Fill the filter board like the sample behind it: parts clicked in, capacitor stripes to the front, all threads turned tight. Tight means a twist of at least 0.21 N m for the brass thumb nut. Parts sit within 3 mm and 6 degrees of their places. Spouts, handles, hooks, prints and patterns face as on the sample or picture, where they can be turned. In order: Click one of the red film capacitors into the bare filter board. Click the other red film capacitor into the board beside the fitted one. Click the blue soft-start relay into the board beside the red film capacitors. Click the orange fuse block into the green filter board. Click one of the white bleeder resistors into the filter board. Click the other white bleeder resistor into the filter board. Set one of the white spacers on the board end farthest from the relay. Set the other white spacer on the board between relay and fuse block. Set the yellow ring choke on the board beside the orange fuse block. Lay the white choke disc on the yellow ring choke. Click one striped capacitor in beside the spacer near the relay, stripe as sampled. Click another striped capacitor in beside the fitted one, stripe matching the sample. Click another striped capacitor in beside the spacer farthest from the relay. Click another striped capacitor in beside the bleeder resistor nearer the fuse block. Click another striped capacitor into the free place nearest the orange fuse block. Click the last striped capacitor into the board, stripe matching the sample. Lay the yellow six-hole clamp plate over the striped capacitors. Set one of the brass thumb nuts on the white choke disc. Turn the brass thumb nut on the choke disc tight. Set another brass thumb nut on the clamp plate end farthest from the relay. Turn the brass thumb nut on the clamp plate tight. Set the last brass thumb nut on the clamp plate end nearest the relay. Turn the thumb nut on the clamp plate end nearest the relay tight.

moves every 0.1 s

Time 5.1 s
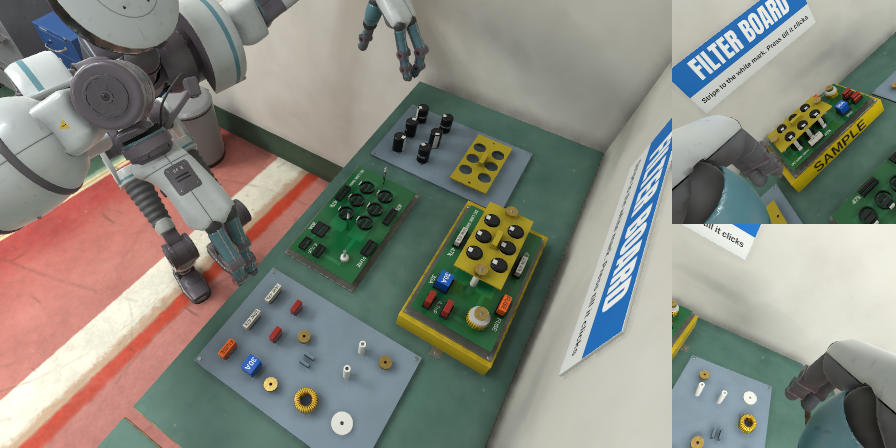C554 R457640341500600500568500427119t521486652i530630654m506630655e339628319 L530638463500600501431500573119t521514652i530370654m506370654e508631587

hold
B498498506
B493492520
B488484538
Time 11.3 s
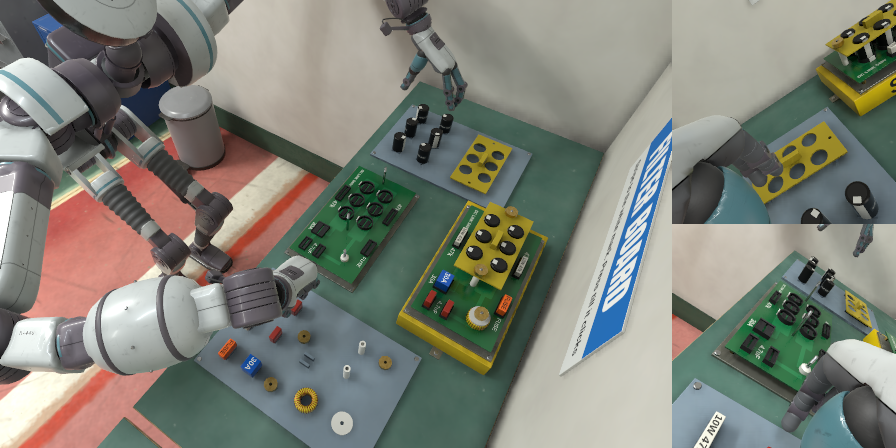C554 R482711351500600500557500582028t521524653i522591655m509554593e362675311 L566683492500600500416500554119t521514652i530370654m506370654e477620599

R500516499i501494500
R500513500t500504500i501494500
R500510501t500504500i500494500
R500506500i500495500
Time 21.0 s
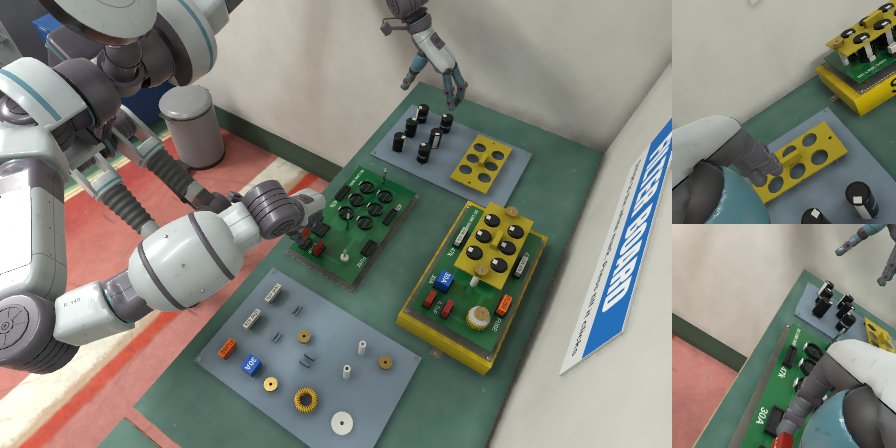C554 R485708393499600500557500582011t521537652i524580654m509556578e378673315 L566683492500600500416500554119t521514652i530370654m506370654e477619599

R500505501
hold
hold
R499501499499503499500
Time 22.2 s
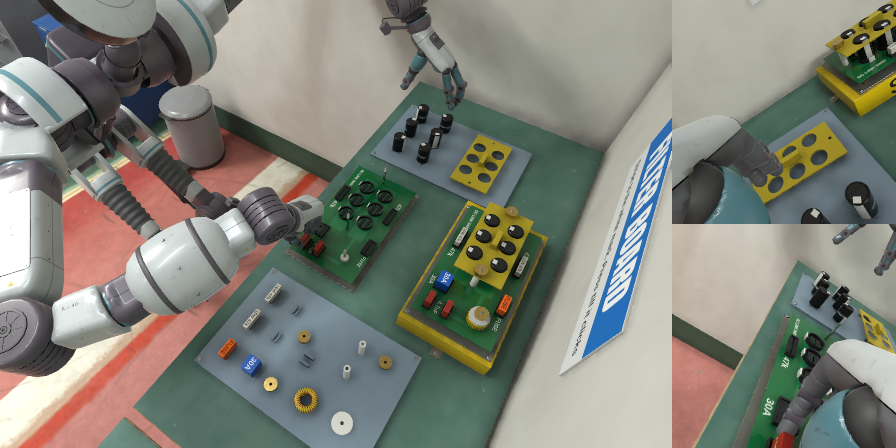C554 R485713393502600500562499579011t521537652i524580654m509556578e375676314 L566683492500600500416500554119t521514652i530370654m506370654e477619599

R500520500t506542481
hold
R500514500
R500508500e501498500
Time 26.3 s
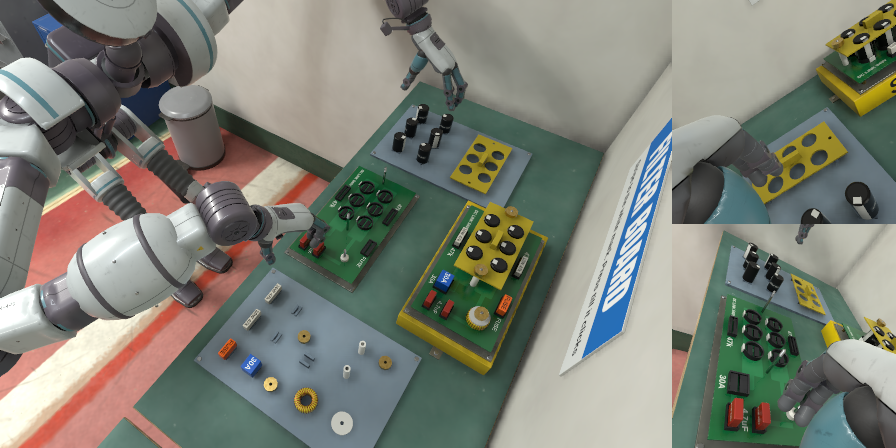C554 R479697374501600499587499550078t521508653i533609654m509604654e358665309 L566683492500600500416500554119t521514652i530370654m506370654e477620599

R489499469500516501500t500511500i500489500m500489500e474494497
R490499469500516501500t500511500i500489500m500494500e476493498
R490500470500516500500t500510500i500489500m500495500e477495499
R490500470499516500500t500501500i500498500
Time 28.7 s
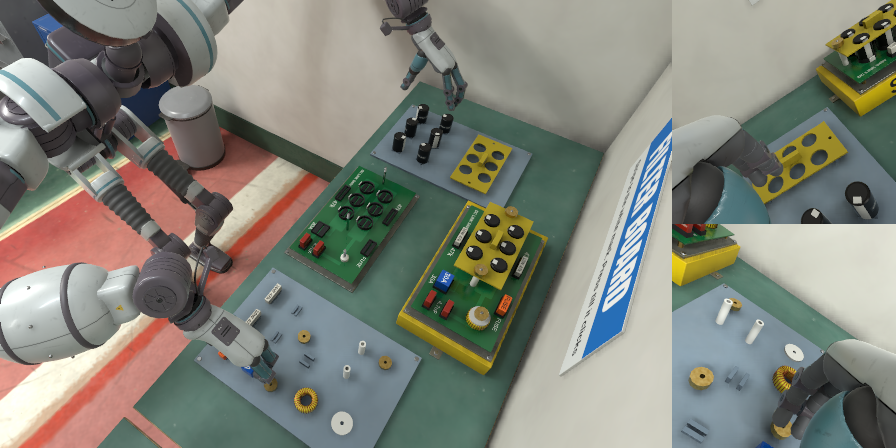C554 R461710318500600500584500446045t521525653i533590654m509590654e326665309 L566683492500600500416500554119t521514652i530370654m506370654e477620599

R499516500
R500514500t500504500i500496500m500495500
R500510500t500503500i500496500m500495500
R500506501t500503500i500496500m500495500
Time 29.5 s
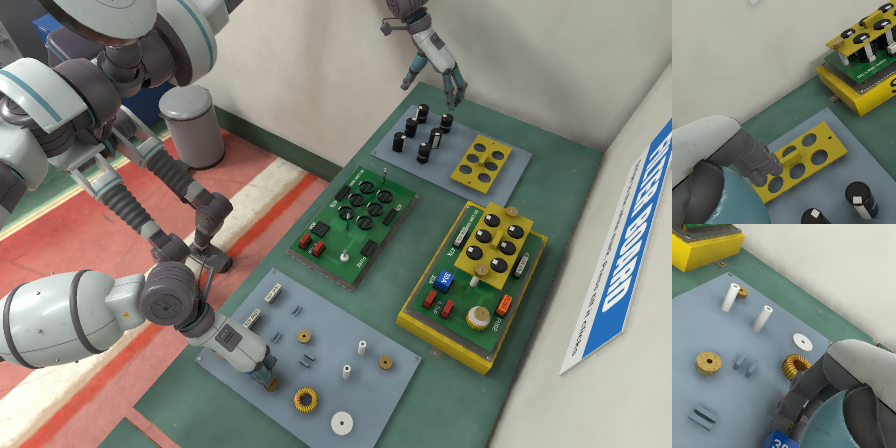C554 R461717318500600500584500446027t522533653i533581654m509580655e325667309 L566683492500600500416500554119t521514652i530370654m506370654e477620599

Rt500499500i500501500m500499500
Rt501514496i499493498m500491497
R500498500t503530490i498485495m499484494
R501487502t505541483i497479493m499480491
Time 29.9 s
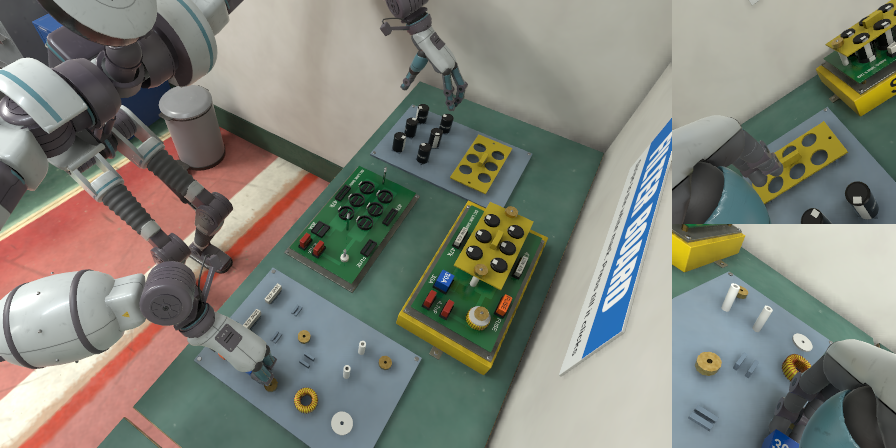C554 R461717318500600500584500446023t522536652i533579654m509579654e325667309 L566683492500600500416500554119t521514652i530370654m506370654e477620599

R502474505
R507468517t504540483i498479492m499479490
R512470530e522490497
R517478539e530491497
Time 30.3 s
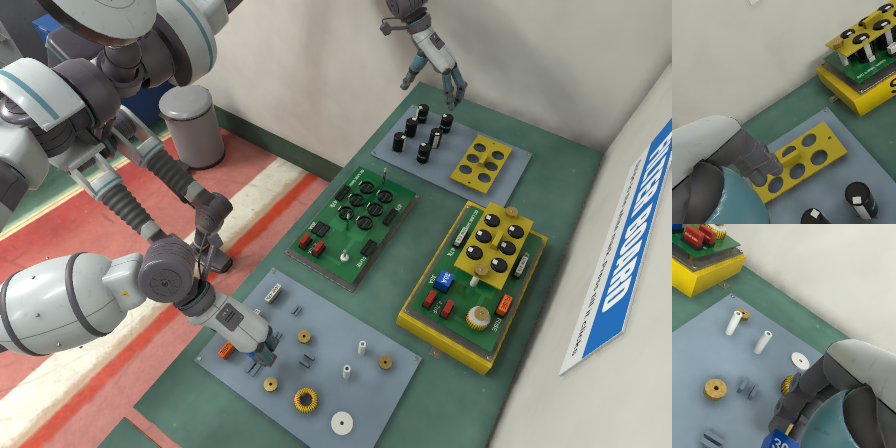C554 R463706323500600500584500446021t522537652i534579654m510579654e330664309 L566683492500600500416500554119t521514652i530370654m506370654e477620599

R519486543e533495497
R519493545
R518495545
R519497545
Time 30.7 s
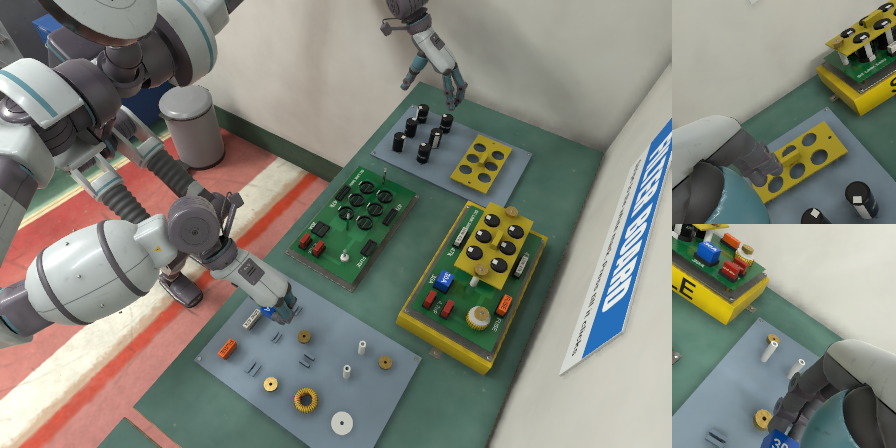C554 R471700344500600500584500446021t522537652i534578654m511579654e346663308 L566683492500600500416500554119t521514652i530370654m506370654e477620599

R519499546e542498503
R519501547e544497505
R519500546e544498506
R518501546e546500509
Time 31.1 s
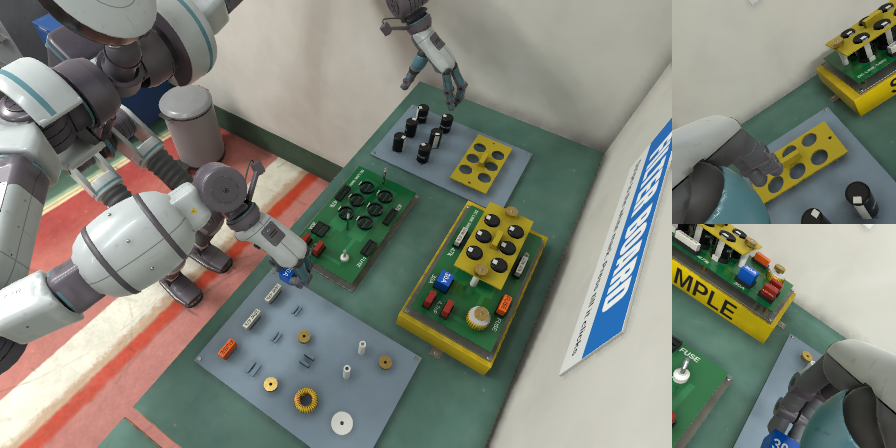C554 R479700365500600500584500446021t522537652i534578654m511579654e364662310 L566683492500600500416500554119t521514652i530370654m506370654e477619599

R518500546e548499512
R519500546e547499513
R519501545t505540483i496480493e546500515
R518503544e546500518
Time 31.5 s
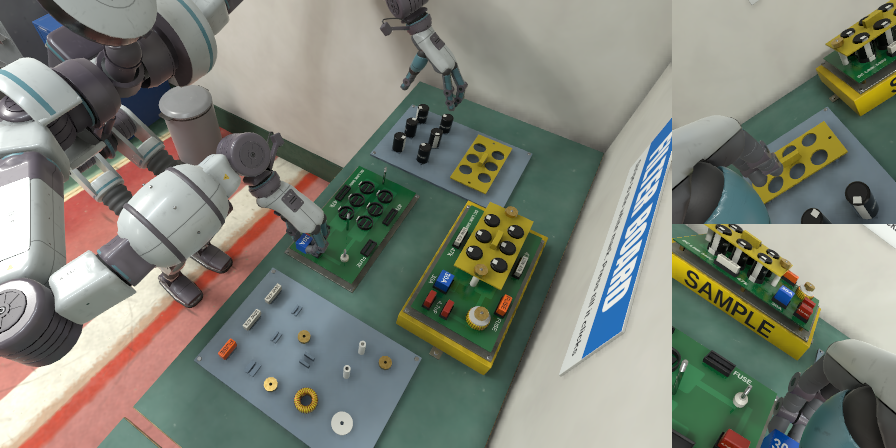C554 R487700384500600500584500446021t522537652i534578654m511579654e385662316 L566683492500600500416500554119t521514652i530370654m506370654e477619599

R517506543e544502519
R515508538e538503518
R513510531
R508515520
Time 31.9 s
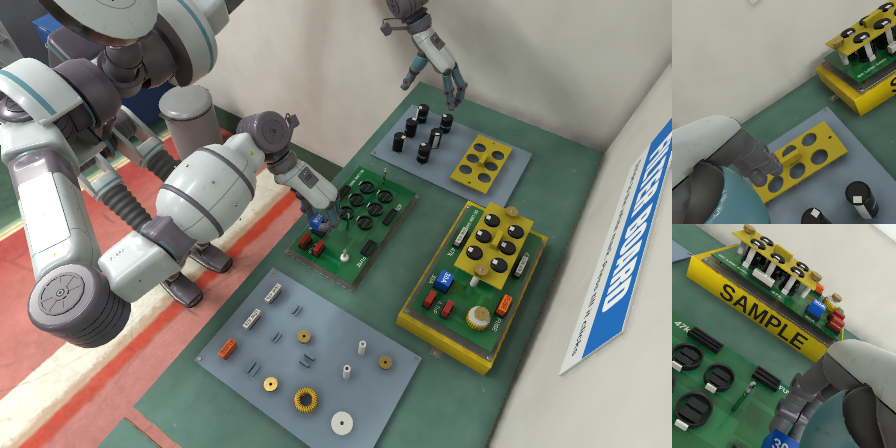C554 R493704401500600500584500446021t522537652i533579654m511578654e401663324 L566683492500600500416500554119t521514652i530370654m506370654e477620599

R503517510
R500511503
hold
R500500500
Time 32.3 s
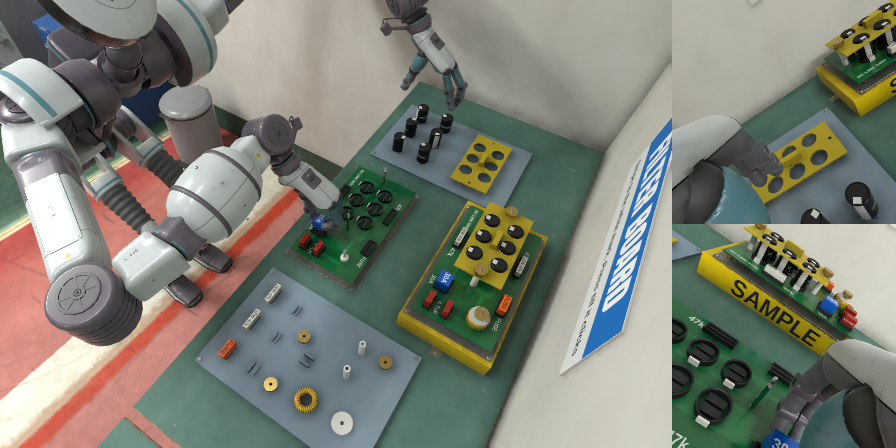C554 R494708404500600500584500446021t522537652i533579654m511578654e403666325 L566683492500600500416500554119t521514652i530370654m506370654e477620599

hold
R500501500
R500505499
R500509499
R500510500
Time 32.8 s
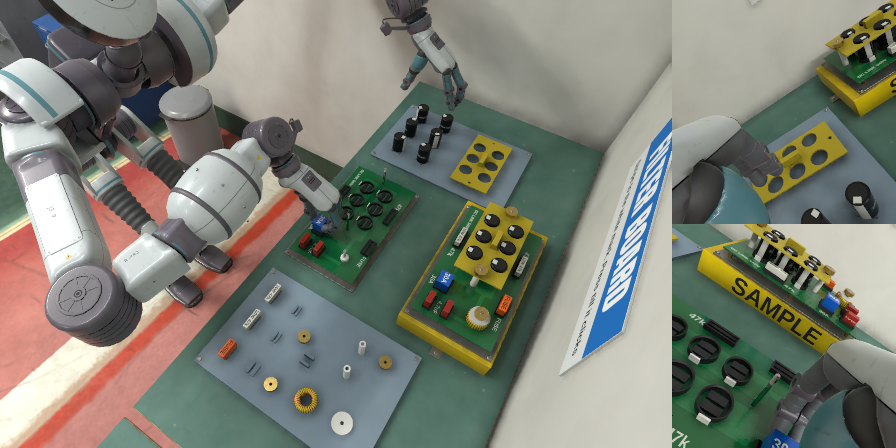C554 R494711403500600500584500446021t522537652i533579654m511578654e403668325 L566683492500600500416500554119t521514652i530370654m506370654e477620599

R500510500e500501501
R500511500
R500514500
R501517499500500501500
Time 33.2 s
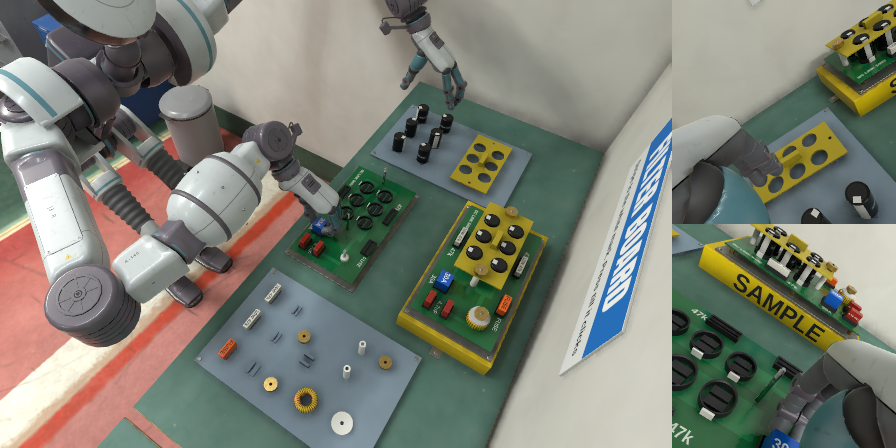C554 R494713404501600500584499446021t522537652i533579654m511578654e402668325 L566683492500600500416500554119t521514652i530370654m506370654e477620599

R501519499
R500517500
R500516500
R501510500
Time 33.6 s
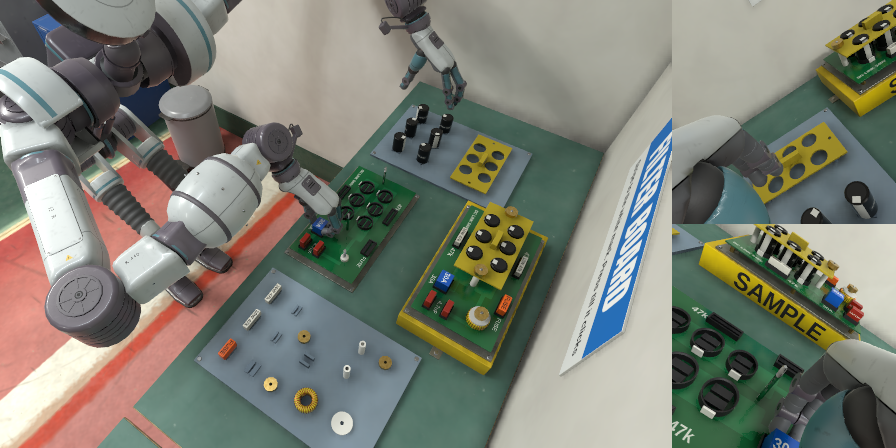C554 R494714404501600500584499446021t522537652i533579654m511578654e402669325 L566683492500600500416500554119t521514652i530370654m506370654e477620599

R501504500
R500503500
hold
hold
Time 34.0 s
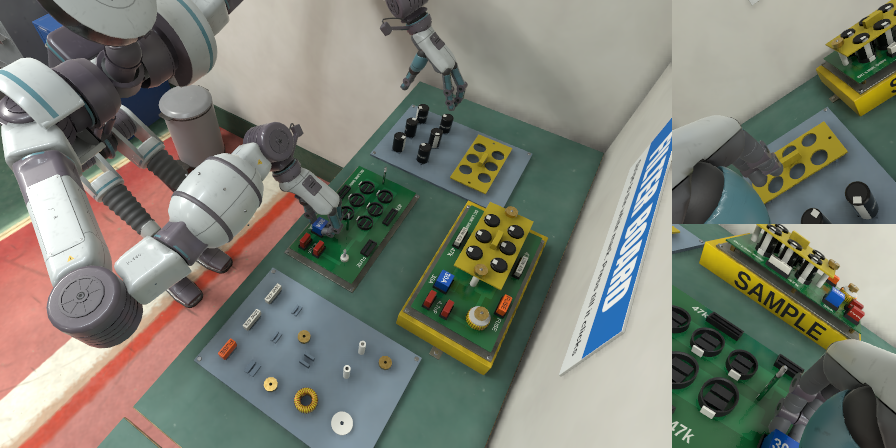C554 R494713404500600500584500446021t522537652i533579654m511578654e403669325 L566683492500600500416500554119t521514652i530370654m506370654e477620599

R501503500t503531489i498485495m497484494
R501502500t501511497i499495498m499494498
Rt500499500i500501500m501500500
Rm501500500
R500501500i500501500m501501500
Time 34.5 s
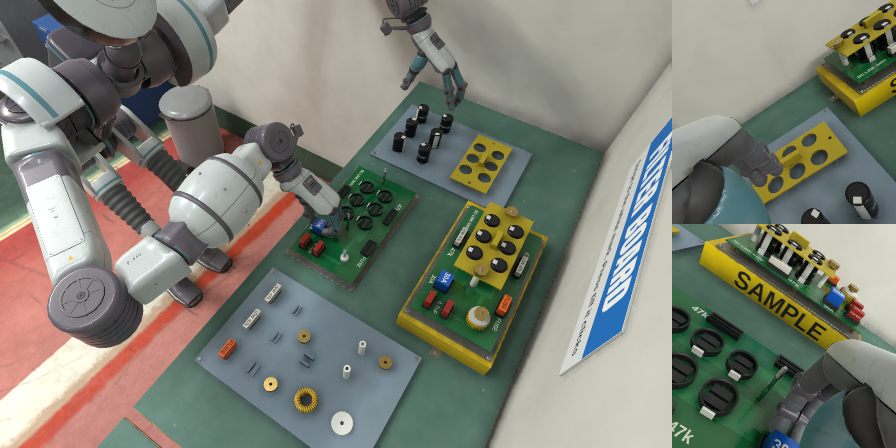C554 R494714403500600500584500446026t522534653i533580654m511580654e403669326 L566683492500600500416500554119t521514652i530370654m506370654e477620599

R499499500t500501500i500501500
R499486499t500498500i500503500m500503500e499490498
R497473494t500495500i500506500m499506499e496483497
R487472480t500495500e479484488
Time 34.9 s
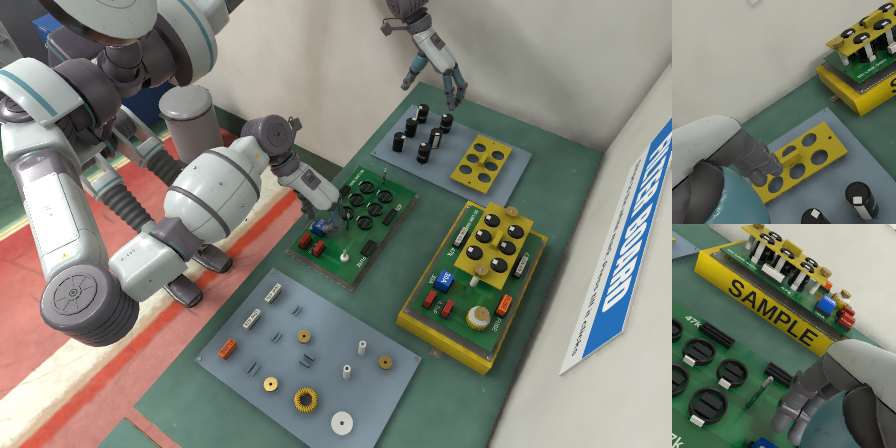C554 R493706402500600500584500446033t522531653i533585654m510584654e402665325 L567683492500600500416500554119t521514652i530370654m506370654e477620599

R477481465t500498500i501502500m499503500e461490480
R472490456e451496477
R472494455e448498479
R472497455m499500500e446499482
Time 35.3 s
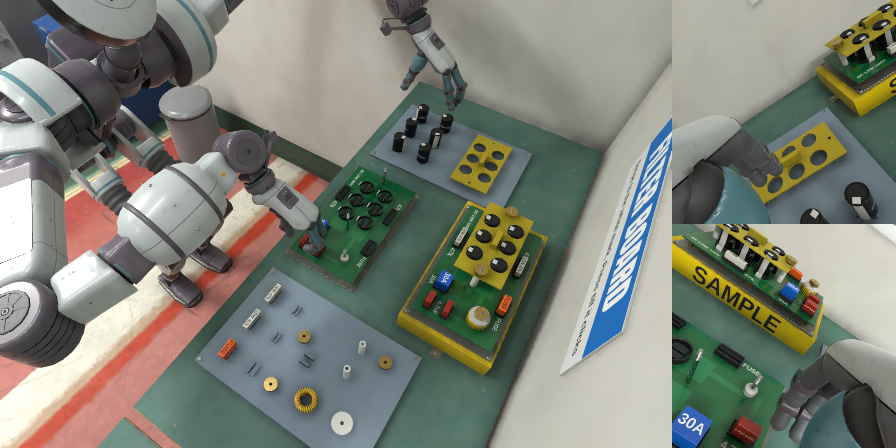C554 R482702383500600500584500446036t522530653i534586654m510586654e383663315 L566683492500600500416500554119t521514652i530370654m506370654e477620599

R472498456e445499485
R472500456e444500487
R472500455e445500491
R472500455e444500493
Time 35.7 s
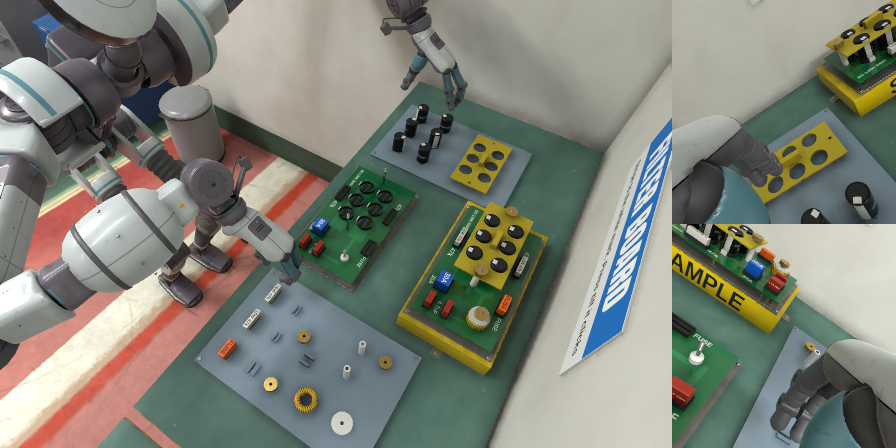C554 R471702366500600500584500446036t522530653i534586654m509586654e358663309 L566683492500600500416500554119t521514652i530370654m506370654e477620599

R471500455e443499496
R471501455e445500499
R472501456e448497502
R472504456
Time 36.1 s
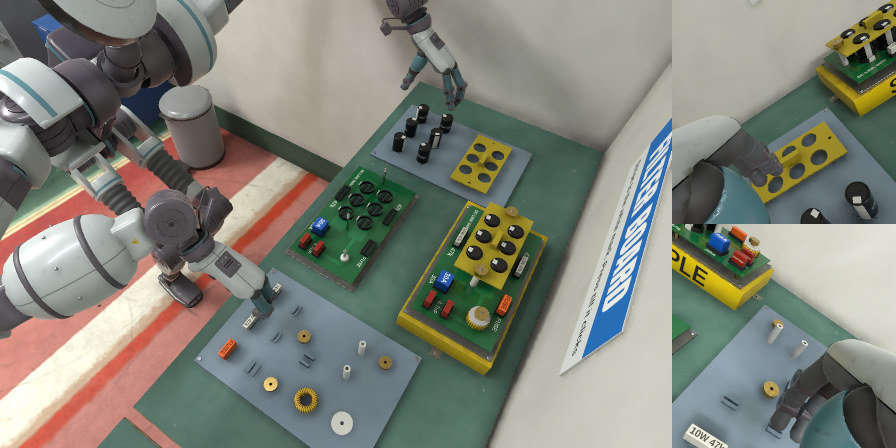C554 R458702344500600500584500446036t522530653i534586654m509586654e334662308 L566683492500600500416500554119t521514652i530370654m506370654e477620599

R473505457
R476509462
R480512469
R487516480
